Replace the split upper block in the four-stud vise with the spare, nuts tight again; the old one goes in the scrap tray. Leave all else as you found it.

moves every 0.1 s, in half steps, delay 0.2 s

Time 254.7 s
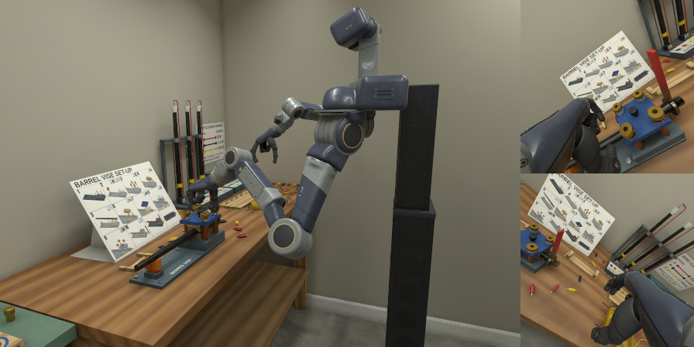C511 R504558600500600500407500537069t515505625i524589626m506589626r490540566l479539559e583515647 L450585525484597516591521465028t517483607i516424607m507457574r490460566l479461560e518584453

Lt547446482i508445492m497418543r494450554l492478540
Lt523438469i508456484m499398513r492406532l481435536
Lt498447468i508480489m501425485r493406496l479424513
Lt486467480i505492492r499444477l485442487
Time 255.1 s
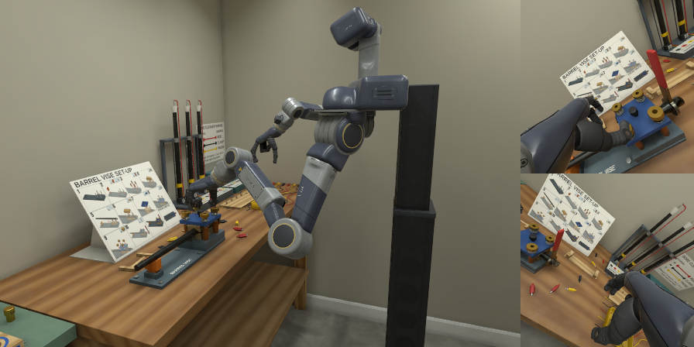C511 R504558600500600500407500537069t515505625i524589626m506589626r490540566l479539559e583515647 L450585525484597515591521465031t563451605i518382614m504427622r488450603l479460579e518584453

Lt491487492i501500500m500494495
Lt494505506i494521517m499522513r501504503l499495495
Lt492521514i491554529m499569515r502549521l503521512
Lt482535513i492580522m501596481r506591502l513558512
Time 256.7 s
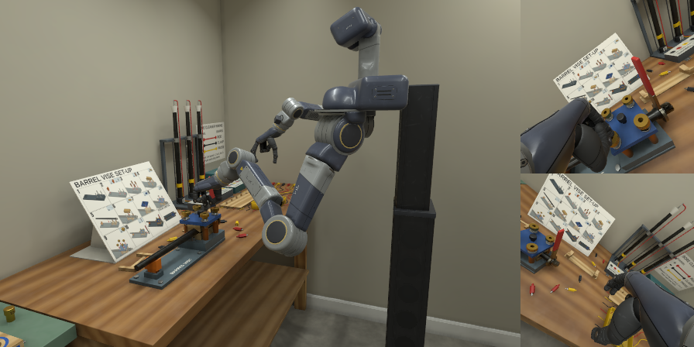C511 R504558600500600500407500537069t515505625i524589626m506589626r490540566l479539559e583515647 L452588535484598515591520465000t521456580i517453624m506456575r490460566l478461560e514583457

L521512460i500498501
L516502451i500498501
L489500451i499498501e519502479
L468500464
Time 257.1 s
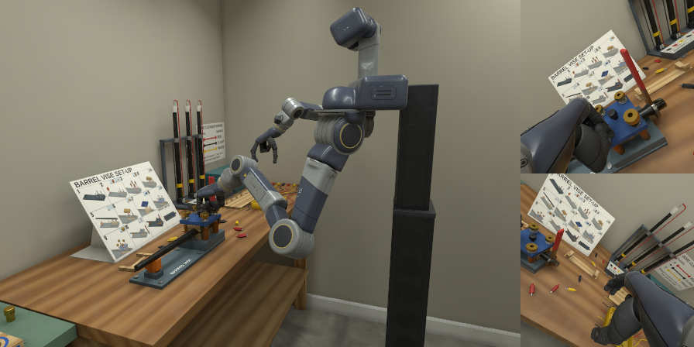C511 R504558600500600500407500537069t515505625i524589626m506589626r490540566l479539559e583515647 L455593535484597516591521464000t521456580i518454624m506456575r490460566l478461560e521587457

L457500478i499495502
L457500497i498493503
L468500518i498491503
L489502531i498491503
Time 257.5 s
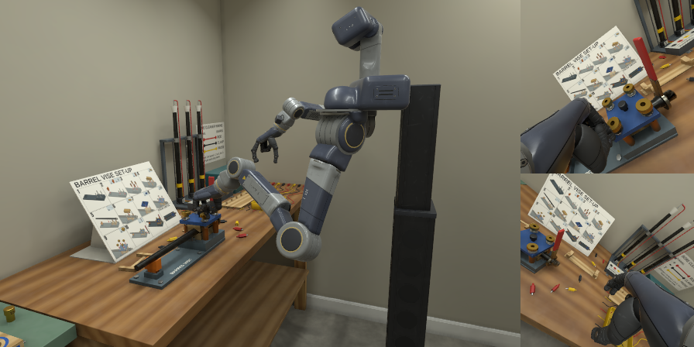C511 R504557600500600500407500537069t515505625i524589626m506589626r490540566l479539559e582515647 L451593527484598515591520465000t521457581i519461621m506456575r490460566l478461560e522587453

L511498536i498491503
L527496531i498493502
L538496522i499500500
L540500508i500504499
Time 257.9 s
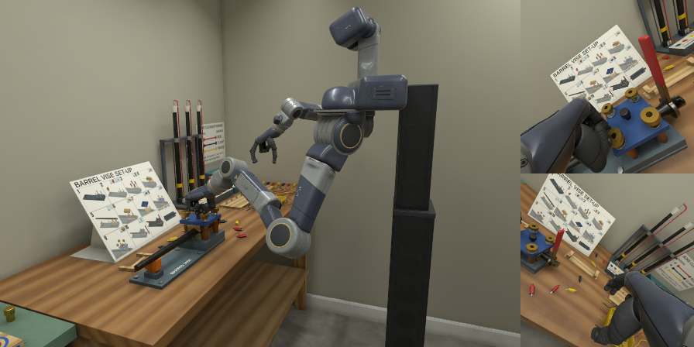C511 R503558600500600500407500537069t515505625i524589626m506589626r490540566l479539559e582515647 L447594532484598515591520465000t521456580i516447626m506456575r490460566l478461560e517585455

L536500493i501509498e522510497
L524500476i501511497e524508490
L506500460i502511497e523506486
L486500454i501507498
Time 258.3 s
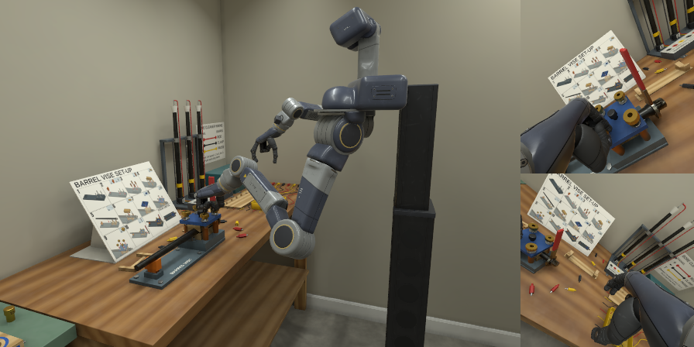C511 R504558601500600500407500537069t515505625i524589626m506589626r490540566l479539559e583514647 L454594536484597516591521464000t521456580i515441627m506456575r490460566l478461560e521587457

L468500460i500502500
L460500473i500499500
L457500490
L466502511i498493503
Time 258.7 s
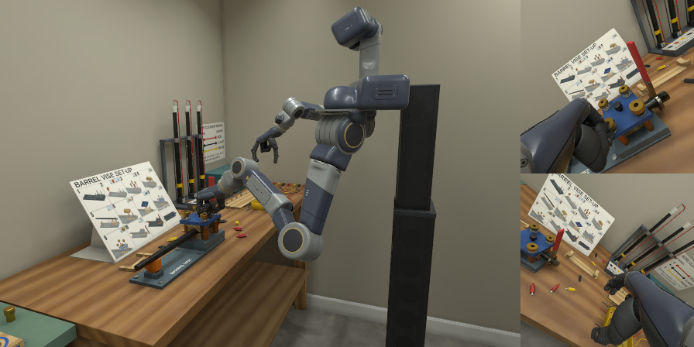C511 R504557600500600500407500537069t515505625i524589626m506589626r490540566l479539559e582514647 L454594530484597516591521465000t521456580i518458622m506456575r490460566l478461560e524587454

L481500527i498489505
L501500535i497489505
L520500538i498493502
L534500529
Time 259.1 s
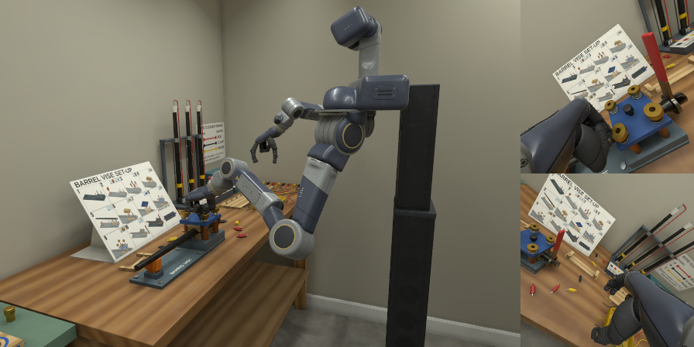C511 R503557600500600501407500537069t515505625i524589626m506589626r490540566l479539559e582515647 L446594528484598515591520465000t521456580i519460621m506456575r490460566l478461560e518585454

L545498515i499500500
L543500497i500501499e521510500
L531500478
L512500465i500504499
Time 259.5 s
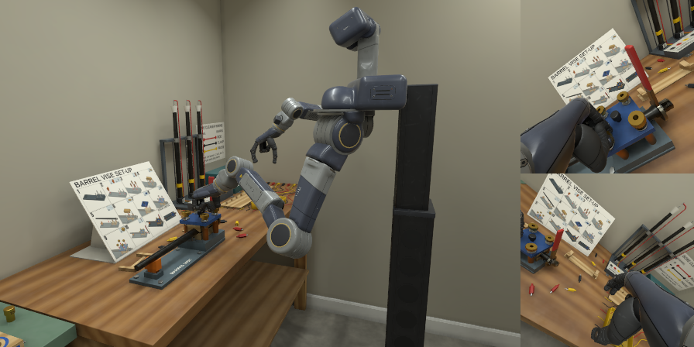C511 R503558601500600500407500537069t515505625i524589626m506589626r490540566l479539559e583514647 L451594536484597516591521465000t521456580i516443627m506456575r490460566l478461560e519586457

L491500457i500504499
L472500458i500502499
L461500470
L457500484i499496502
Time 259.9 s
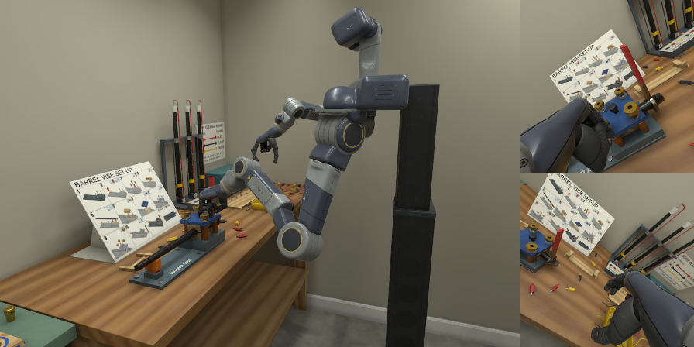C511 R504557601500600500407500537069t515505625i524589626m506589626r490540566l479539559e583514647 L456594533484597516591521464000t521456580i517453624m506456575r490460566l478461560e525588455

L461500504i498491504
L473500521i498489505
L494502533i498491503
L516500537i498493502
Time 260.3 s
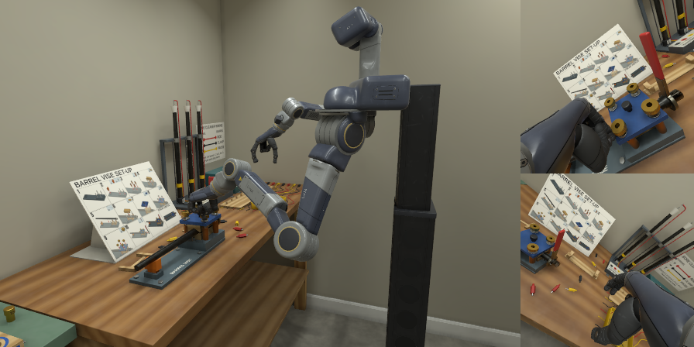C511 R504557599500600501407500537069t515505625i524589626m506589626r490540566l479539559e582515647 L448594527484598515591520465000t521456580i519460621m506456575r490460566l478461560e521586454

L531498532i499496501e495500510
L540498521
L541498504i500505498
L534500487i501510497
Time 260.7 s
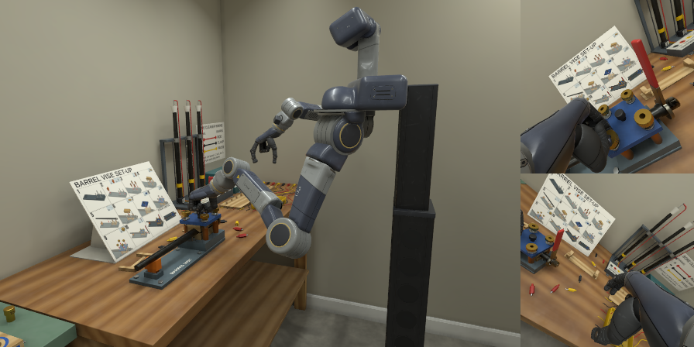C511 R503558600500600500407500537069t515505625i524589626m506589626r490540566l479539559e583514647 L449595534484598515591521465000t521456580i516444627m506456575r490460566l478461560e517585456

L520500471i502514496
L499498458
L479498452i501507498
L465500463
